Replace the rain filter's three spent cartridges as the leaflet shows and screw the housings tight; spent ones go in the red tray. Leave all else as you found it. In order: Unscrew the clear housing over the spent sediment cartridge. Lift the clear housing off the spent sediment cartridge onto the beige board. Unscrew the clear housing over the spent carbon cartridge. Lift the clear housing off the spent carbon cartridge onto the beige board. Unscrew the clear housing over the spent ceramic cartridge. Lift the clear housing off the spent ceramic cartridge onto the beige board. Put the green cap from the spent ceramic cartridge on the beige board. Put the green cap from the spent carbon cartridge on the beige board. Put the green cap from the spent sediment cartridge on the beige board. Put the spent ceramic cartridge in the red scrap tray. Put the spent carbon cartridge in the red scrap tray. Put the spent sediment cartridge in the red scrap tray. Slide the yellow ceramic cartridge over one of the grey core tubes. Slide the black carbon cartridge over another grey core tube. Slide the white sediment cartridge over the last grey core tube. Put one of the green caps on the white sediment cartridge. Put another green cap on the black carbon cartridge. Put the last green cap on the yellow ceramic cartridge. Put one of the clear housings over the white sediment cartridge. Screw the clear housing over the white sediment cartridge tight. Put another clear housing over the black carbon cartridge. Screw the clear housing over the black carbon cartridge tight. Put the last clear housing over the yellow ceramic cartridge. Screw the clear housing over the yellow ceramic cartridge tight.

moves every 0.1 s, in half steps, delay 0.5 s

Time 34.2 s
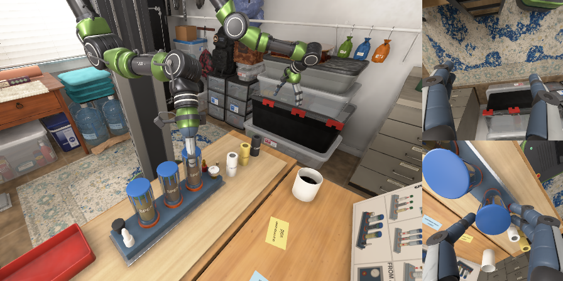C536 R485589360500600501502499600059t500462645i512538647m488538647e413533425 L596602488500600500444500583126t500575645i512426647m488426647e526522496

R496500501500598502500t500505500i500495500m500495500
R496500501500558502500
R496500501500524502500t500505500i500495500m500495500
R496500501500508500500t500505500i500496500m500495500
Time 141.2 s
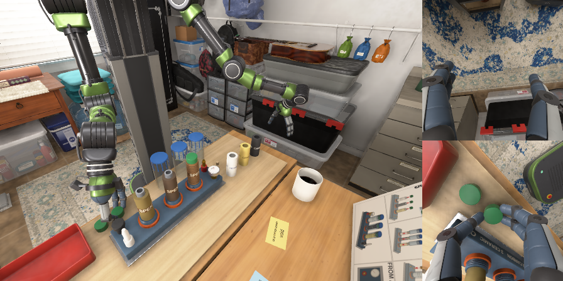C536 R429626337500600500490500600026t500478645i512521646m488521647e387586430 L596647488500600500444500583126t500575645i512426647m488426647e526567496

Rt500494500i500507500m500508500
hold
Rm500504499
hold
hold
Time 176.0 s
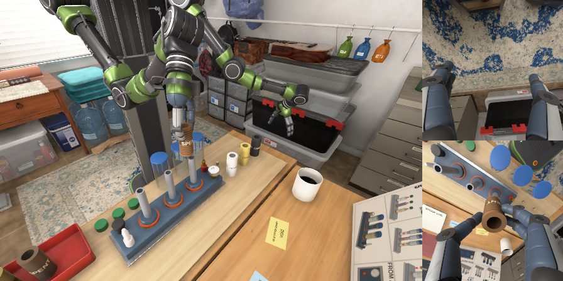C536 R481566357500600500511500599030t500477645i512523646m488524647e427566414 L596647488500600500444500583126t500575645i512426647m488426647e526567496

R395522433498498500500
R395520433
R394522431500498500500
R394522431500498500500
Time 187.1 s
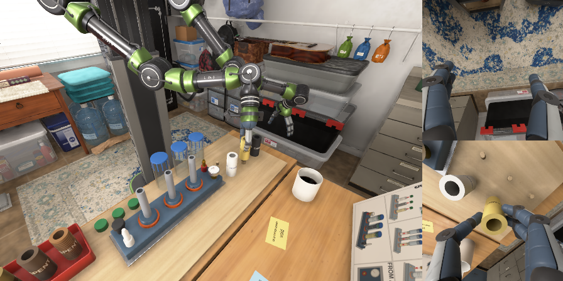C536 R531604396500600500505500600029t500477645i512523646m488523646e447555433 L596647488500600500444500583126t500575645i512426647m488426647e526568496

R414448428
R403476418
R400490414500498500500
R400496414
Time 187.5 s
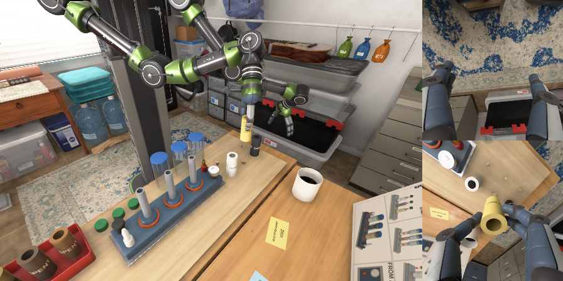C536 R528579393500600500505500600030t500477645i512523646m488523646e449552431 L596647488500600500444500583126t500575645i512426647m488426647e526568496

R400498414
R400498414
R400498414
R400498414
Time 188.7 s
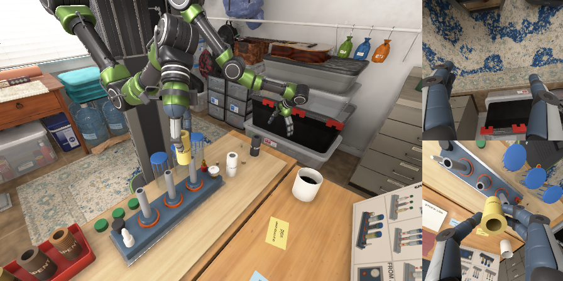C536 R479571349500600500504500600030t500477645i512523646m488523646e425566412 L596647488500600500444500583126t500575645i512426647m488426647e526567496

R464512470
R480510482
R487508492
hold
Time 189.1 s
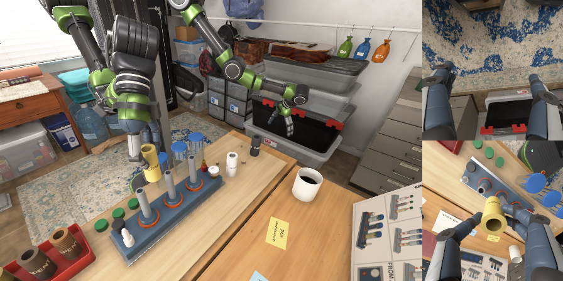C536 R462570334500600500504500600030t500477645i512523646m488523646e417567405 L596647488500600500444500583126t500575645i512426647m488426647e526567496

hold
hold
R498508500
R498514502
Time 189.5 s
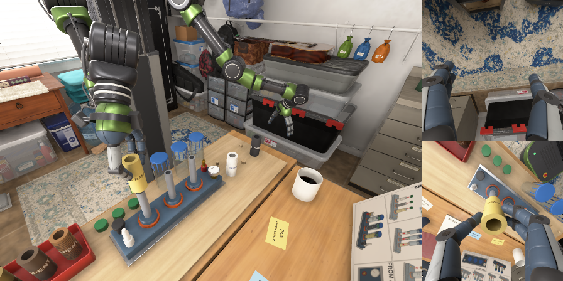C536 R456572328500600500504500600030t500477645i512523646m488523646e413567402 L596647488500600500444500583126t500575645i512426647m488426647e526567496

R498520502
R498518502500498500500
R496516501
R496514501
R496510501
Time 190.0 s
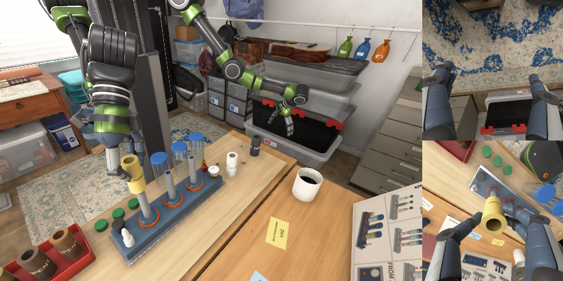C536 R456573328500600500504500600030t500477645i512523646m488523646e413568403 L596647488500600500444500583126t500575645i512426647m488426647e526567496

hold
hold
hold
R498522500
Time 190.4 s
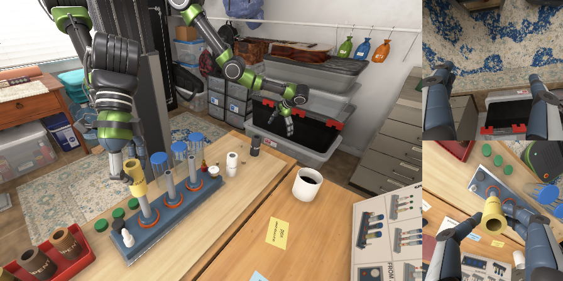C536 R456576328500600500503500600030t500477645i512523646m488523646e412569404 L596647488500600500444500583126t500575645i512426647m488426647e526567496

R498546500
R496574502
R496590502
R496590502
R498580500
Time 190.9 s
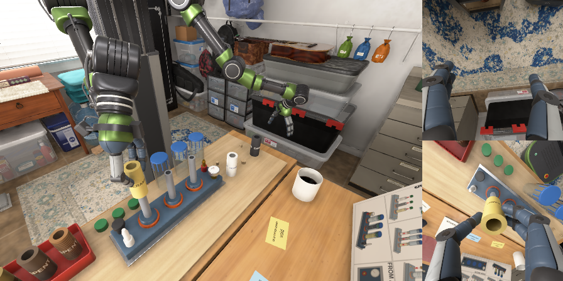C536 R456577328500600500503500600030t500477645i512523646m488523646e412569404 L596647488500600500444500583126t500575645i512426647m488426647e526567496

R498556500
R496540501t500506499i500495499m500494499
R496520501t500502500i500498500m500498500
Rt500499500i500501500m500501500
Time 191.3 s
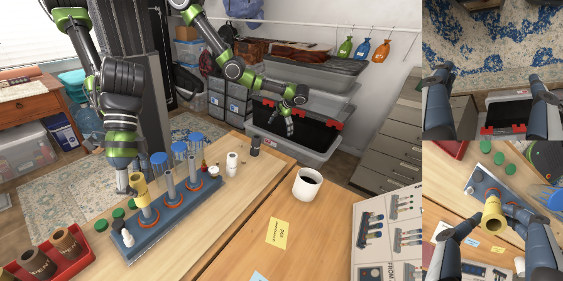C536 R456588329500600500503500600030t500477645i512523646m488523646e409572408 L596647488500600500444500583126t500575645i512426647m488426647e526567496

Rt500498500i500502500m500502500
Rt500497500i500504500m500504500
Rt500496500i500505500m500505500
R498502500t500494500i500506500m500506500
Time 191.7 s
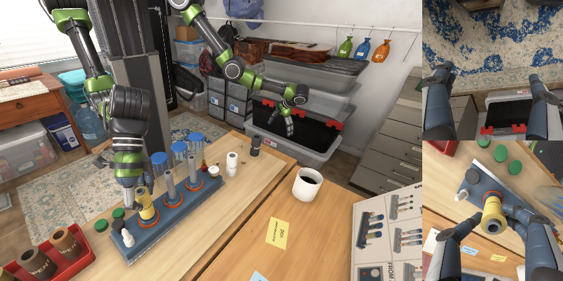C536 R456600329500600500503500600030t500476645i512523646m488523646e407575411 L596647488500600500444500583126t500575645i512426647m488426647e526567496

hold
L498500500
hold
Rt500499500
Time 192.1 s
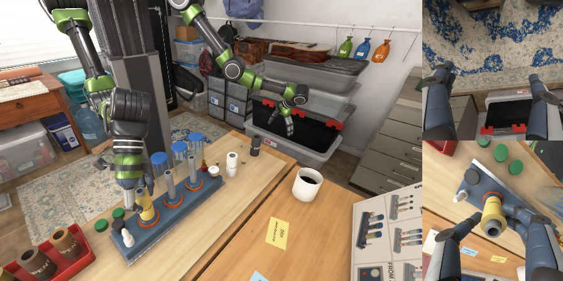C536 R456601329500600500503500600034t500474645i512525646m488525647e406575411 L596647488500600500444500583126t500575645i512426647m488426647e526567496

hold
hold
R498480500
R498456500
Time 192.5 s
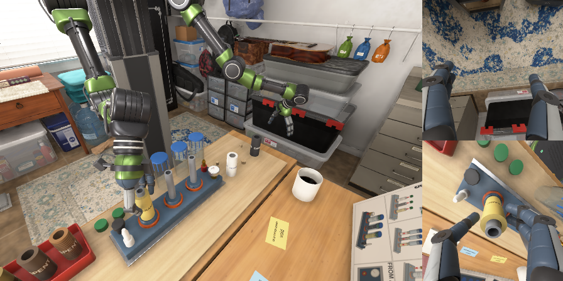C536 R456601329500600500503500600046t500468645i512531646m488531647e406575411 L596647488500600500444500583126t500575645i512426647m488426647e526567496

R500424502
R507404509500498500500
R526406527500496500500
R546426544500494500500
R567462564502492500500
R580492574502492500500
R587512582502492500500
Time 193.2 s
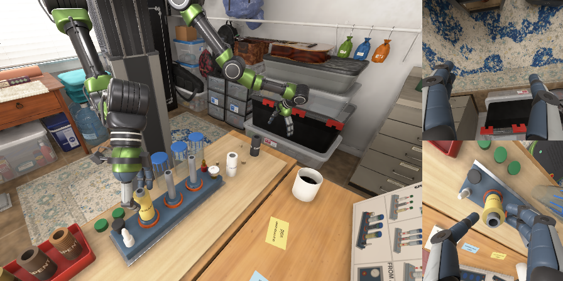C536 R456594329500600500503500600047t500468645i512531646m488531647e408574409 L596647488500600500444500583126t500575645i512426647m488426647e526567496

R587522582500492500500
R587524582500492500500
R587526582500492500500
R587524582500492498500
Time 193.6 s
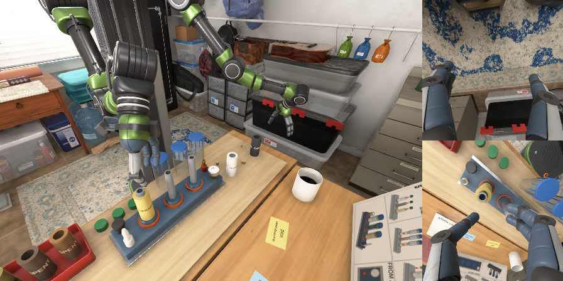C536 R466580337500600500499500600047t500468645i512531646m488531647e416570410 L596647488500600500444500583126t500575645i512426647m488426647e526567496

R587526582500492498500
R589524581500492498500
R587524582500492500500
R587524582502492500500
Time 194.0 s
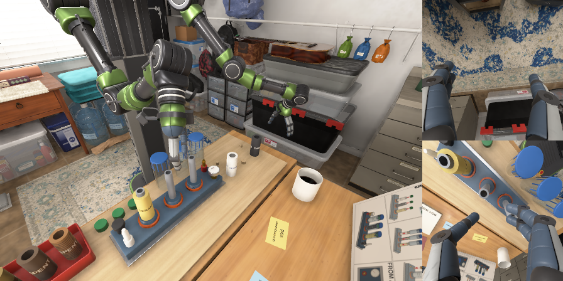C536 R480582350500600500494500600047t500468645i512531646m488531647e420570415 L596647488500600500444500583126t500575645i512426647m488426647e526567496

R587524582502492500500
R587524582500494498500
R587524582500494498500
R587524582500492498500
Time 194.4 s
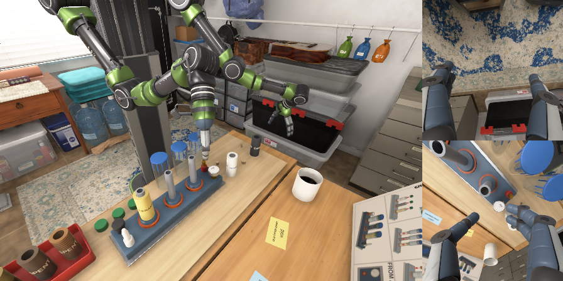C536 R497587365500600500489500599047t500468645i512531646m488531647e427569422 L596647488500600500444500583126t500575645i512426647m488426647e526567495

R587524582500492498500
R587524582500492498500
R585524578500492498500
R573524567
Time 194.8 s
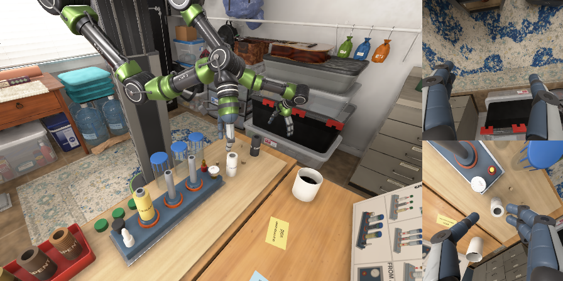C536 R514591380499600500485500599047t500468645i512531646m488531647e435565427 L596647488500600500444500583126t500575645i512426647m488426647e526567495

R557522555502494500500
R539520539
R523518525
R512514515500498498500
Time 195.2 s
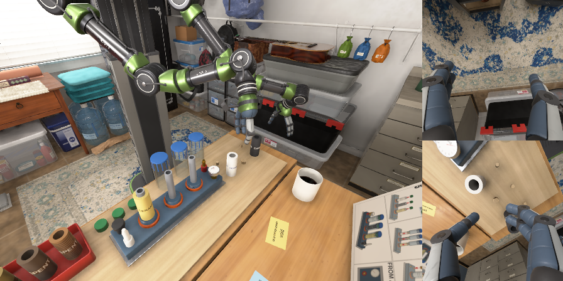C536 R530596395500600500480500598047t500468645i512531646m488531647e444558433 L596647488500600500444500583126t500575645i512426647m488426647e526568495

R505508507
R501504504
hold
hold
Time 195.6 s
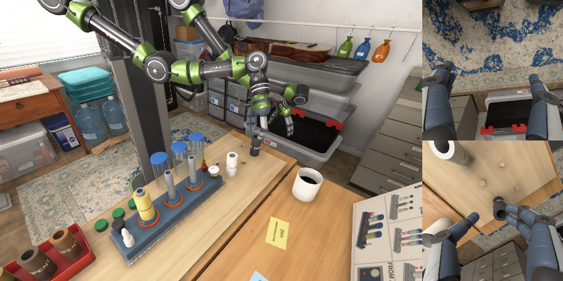C536 R542600406499600500476500597047t500468645i512531646m488531647e453549437 L596647488500600500444500583126t500575645i512426647m488426647e526568495

hold
R497514510
R498530518
R498550518
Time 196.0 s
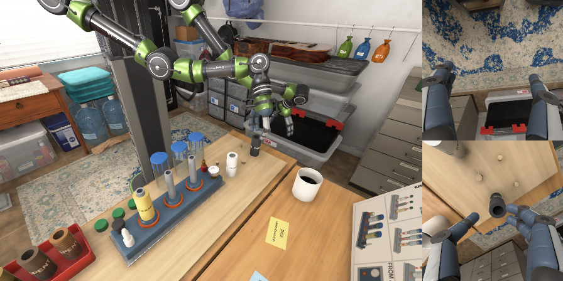C536 R545602408500600500476500597047t500468645i512531646m488531647e454547438 L596647488500600500444500583126t500575645i512426647m488426647e526568495

R497558510t500504500i500496500m500496500
R497554504t500505500i500495500m500495500
R496540501m500495500
R498522500t500505500i500495500m500495500
Rt500505500i500495500m500495500
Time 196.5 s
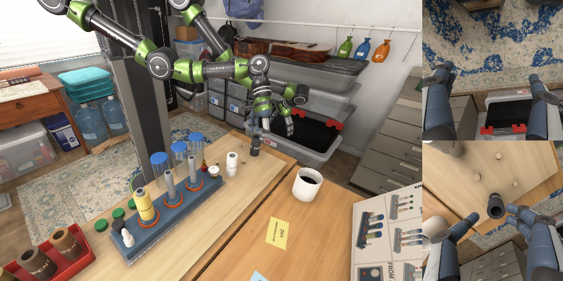C536 R545604409500600500476500597047t500468645i512531646m488531647e454547439 L596647488500600500444500583126t500575645i512426647m488426647e526568495

Rt500505500i500495500m500495500
Rt500499500i500495500m500499500
Rt500503499i500499499m500498499
R496498501t500507498i500497499m500495498
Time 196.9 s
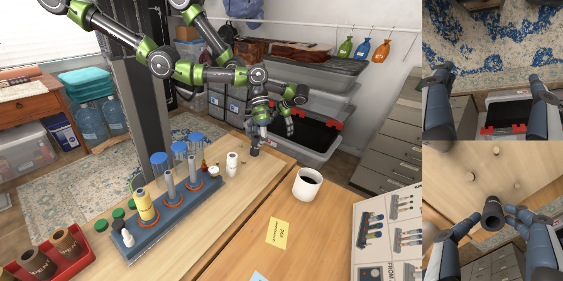C536 R545614410500600500476500597038t500472645i512527646m488527647e455545439 L596647488500600500444500583126t500575645i512426647m488426647e526568495

R496478501t500510497i500496498m500494498
R496452499t500507498i500496499m500495499
R484422488i500495499m500494499
R466404474
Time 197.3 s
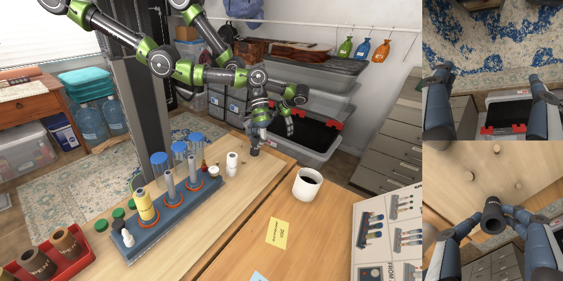C536 R545614410500600500476500597033t500474646i512523647m488524647e455545439 L596647488500600500444500583126t500575645i512426647m488426647e526568495

R444406455t500507498m500493498
R425420437t500508498i500493498m500492498
R414438426t500509498
R407448421
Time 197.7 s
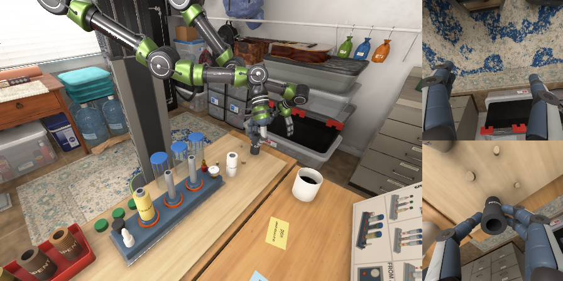C536 R545611410500600500476500597031t500476645i512524646m488524646e454547439 L596647488500600500444500583126t500575645i512426647m488426647e526568495

R407452419m500492498
R405454419
R407456419
R405456419
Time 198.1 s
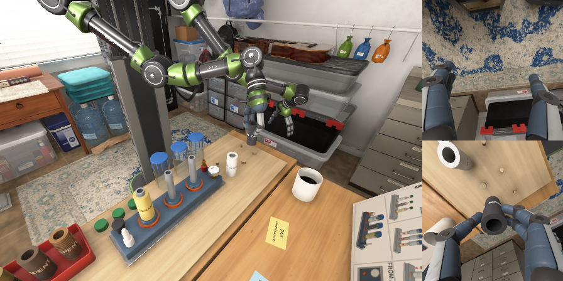C536 R537594403500600500476500597031t500476645i512523646m488524647e448555436 L596647488500600500444500583126t500575645i512426647m488426647e526568495

R407456419
R405456417
R407454419500502500500
R407454419
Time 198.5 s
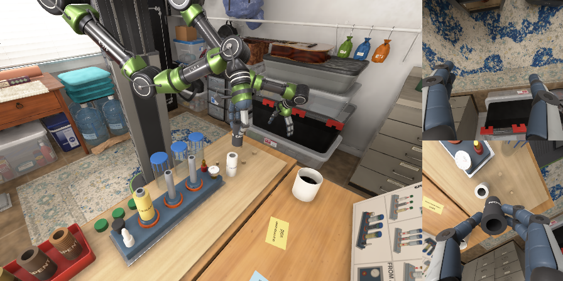C536 R518584386500600500476500597030t500476645i512523646m488524647e437564428 L596647488500600500444500583126t500575645i512426647m488426647e526568496

R407456419
R405458419
R405464419
R407474421
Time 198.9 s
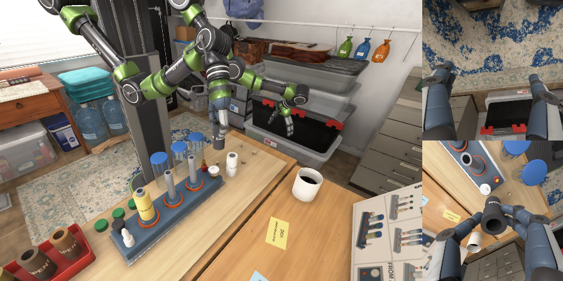C536 R503577373500600500476500597030t500476645i512523646m488524647e432566423 L596647488500600500444500583126t500575645i512426647m488426647e526567496

R423500435
R444526453
R466540474
R480536486
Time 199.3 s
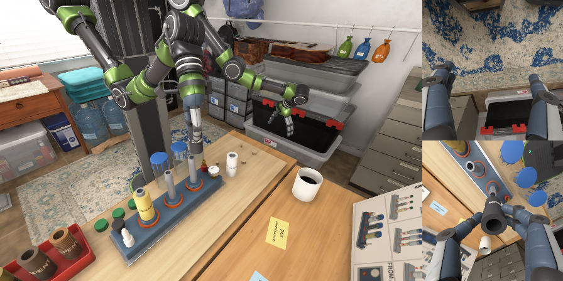C536 R487568358501600500476500597030t500476645i512523646m488524647e426567415 L596647488500600500444500583126t500575645i512426647m488426647e526567496

R491526495
R496516499
hold
R496504501
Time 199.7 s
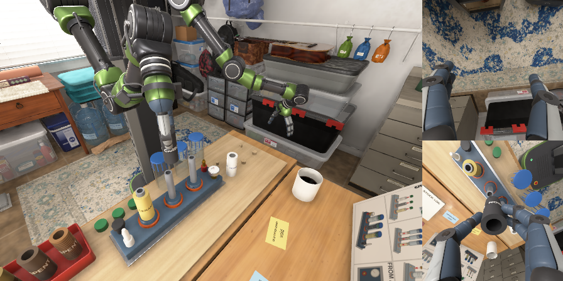C536 R473567346500600501476500597030t500476645i512523646m488524647e420568409 L596647488500600500444500583126t500575645i512426647m488426647e526567496

hold
hold
hold
R498508500
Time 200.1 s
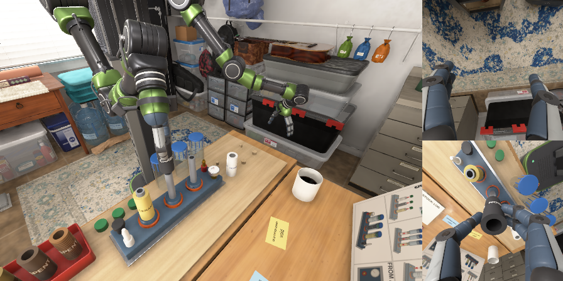C536 R471572344500600500476500597030t500476645i512523646m488524647e417570410 L596647488500600500444500583126t500575645i512426647m488426647e526567496

R498516502
R498520502
R498518502
R496516501
R496514501
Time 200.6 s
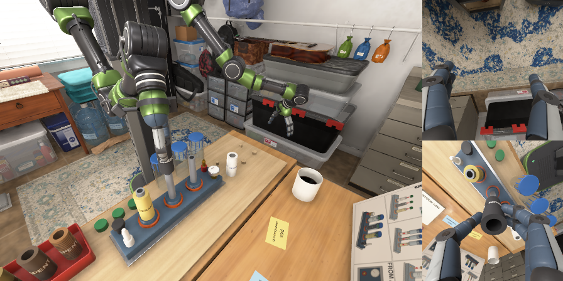C536 R471573344500600500476500597030t500476645i512523646m488524647e417570410 L596647488500600500444500583126t500575645i512426647m488426647e526567496

hold
hold
hold
R498522500
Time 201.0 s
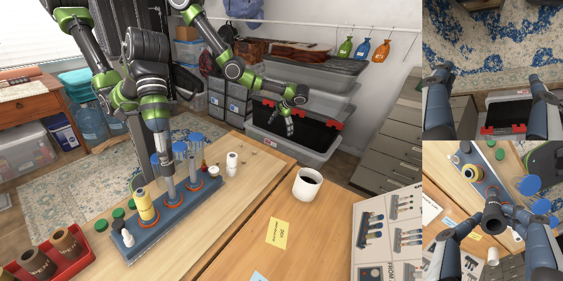C536 R471575344500600500476500597030t500476645i512523646m488524647e416571411 L596647488500600500444500583126t500575645i512426647m488426647e526567496

R498546500
R496576502
R496590501
R496590501
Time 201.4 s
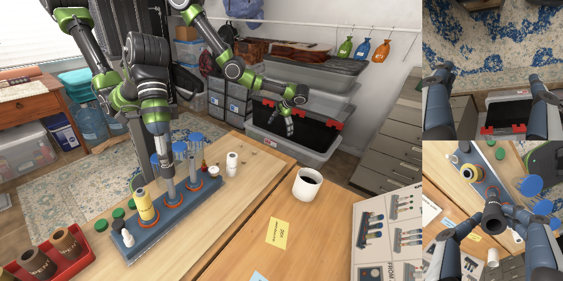C536 R471577344500600500476500597030t500476645i512523646m488524647e415571411 L596647488500600500444500583126t500575645i512426647m488426647e526567496

R498578500
R498558502
R498538502t500506498i500495498m500494498
R496520501t500502500i500498500m500498500
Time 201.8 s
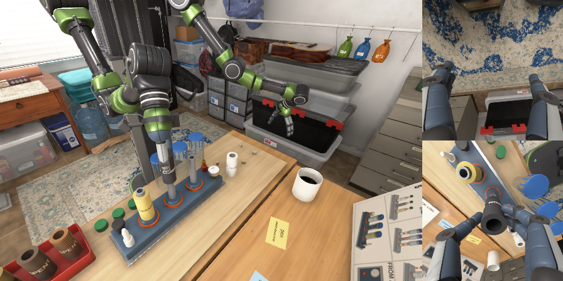C536 R471584344500600500476500597030t500476645i512523646m488524647e413573414 L596647488500600500444500583126t500575645i512426647m488426647e526567496

Rt500499500i500501500m500501500
Rt500498500i500502500m500502500
Rt500497500i500504500m500504500
Rt500496500i500505500m500505500
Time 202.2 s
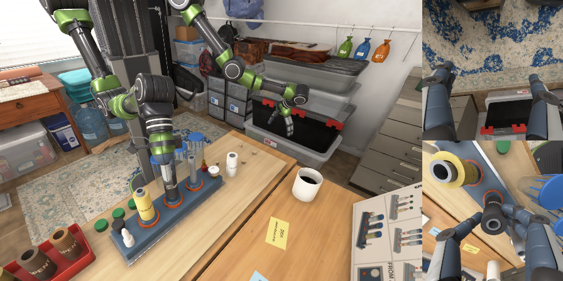C536 R471598344500600500476500597030t500476645i512523646m488524647e409577417 L596647488500600500444500583126t500575645i512426647m488426647e526567496

R498502500t500494500i500506500m500506500
Rm500504500
hold
hold
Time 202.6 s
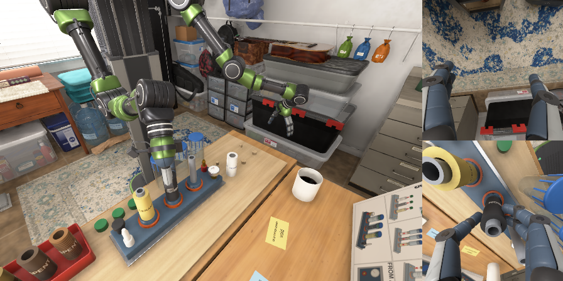C536 R471601344500600500476500597033t500474645i512524646m488525647e409577418 L596647488500600500444500583126t500575645i512426647m488426647e526567496

hold
hold
R498480500
R498458502
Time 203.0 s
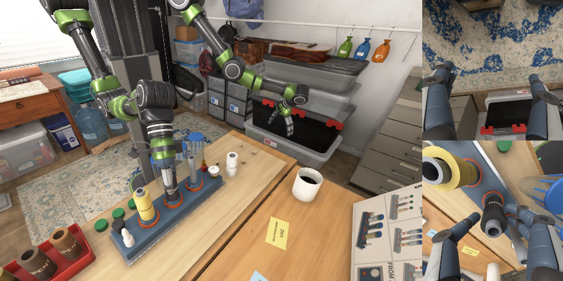C536 R471601344500600500476500597045t500469645i512530646m488531647e409577418 L596647488500600500444500583126t500575645i512426647m488426647e526567495

R501428504
R507412509
R529420522
R552444542
R574478557
R587504565
